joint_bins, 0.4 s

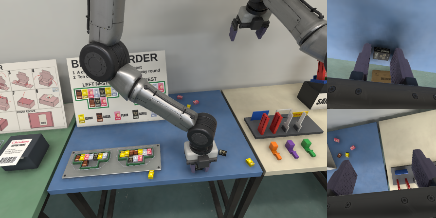R joints -24 3 -23 138 -15 -94 17, 269 -135 324, 37 0 -93, 0 -100 0, 94. L joints 0 22 -111 82 -9 -62 -64, -88 100 19, 0 0 -100, 3 -100 0, 35. Torso joints 671. Base. Camera -456 207 576, 78 0 -63, -6 -100 -6

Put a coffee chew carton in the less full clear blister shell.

128 128 128 128 128 128 128 255 128 128 128 127 128 128 128 56 128 128 128 128
